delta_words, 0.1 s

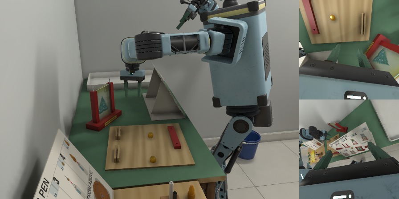R 186 187 1684, -63 68 -38, -7 43 90, 110. L -87 467 1211, -1 99 -14, -98 2 20, 52. Base. Camera 652, 0 38 93, 100 1 0

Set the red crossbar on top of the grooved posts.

R right 0 tipaway 0 L right 44 down 21 near 24 tipnear 3 ccw 3 open 5 B500500500
